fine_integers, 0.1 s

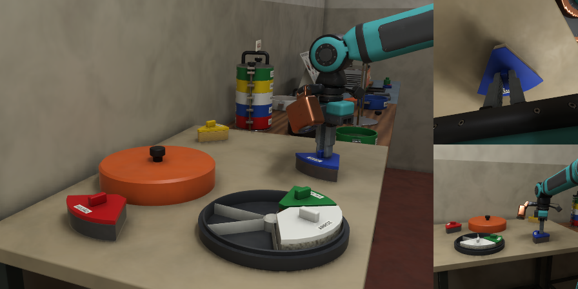R 496 -8 56, 0 0 -100, -93 38 0, 12. Camera 221 979 354, 48 -83 -28, -87 -50 1
49635,-816,5599,-17512,26067,-48,1205

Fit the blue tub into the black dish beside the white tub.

49608,-813,5379,-17517,26060,-48,703
